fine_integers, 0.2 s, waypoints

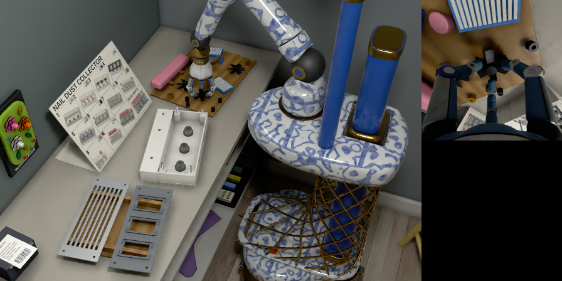R 482 -109 37, 1 -1 -100, -40 92 -2, 40, tips 0 -28 147, 24 14 147, -24 14 146. Base. Camera -214 1438 1462, 28 -65 -71, -92 -38 -1
48228,-10863,3705,-6318,30671,-261,3968,0,-2795,14655,2413,1393,14689,-2388,1404,14648,0,0,0

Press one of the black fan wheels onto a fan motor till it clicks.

48236,-10860,3281,-6313,30673,-262,3980,0,-2746,14650,2426,1392,14684,-2458,1439,14644,1,9,2
